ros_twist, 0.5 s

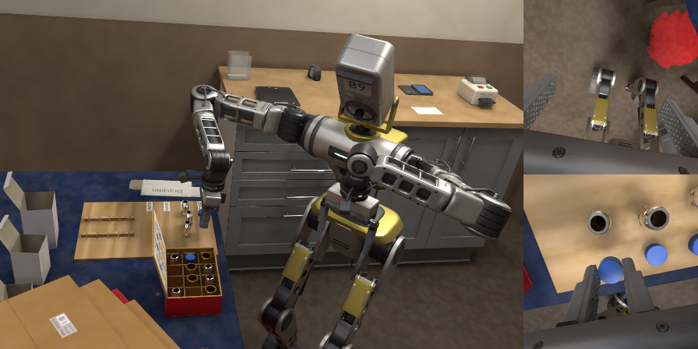R 348 -304 64, 9 -8 -99, -68 -73 0, 25. L 376 148 263, 0 0 -100, 0 -100 0, 110. Base. Camera 1339 521 995, -72 -47 -50, -59 80 11

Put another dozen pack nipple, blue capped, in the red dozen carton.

right_twist: {linear: {x: 0.068, y: -0.063, z: 0.088}, angular: {x: 0.00, y: 0.00, z: 0.00}}
right_gripper: {position: 0.000}
left_twist: {linear: {x: 0.000, y: 0.000, z: 0.000}, angular: {x: 0.00, y: 0.00, z: 0.00}}
left_gripper: {position: 0.110}
cmd_vel: {linear: {x: 0.000, y: 0.000}, angular: {z: 0.000}}
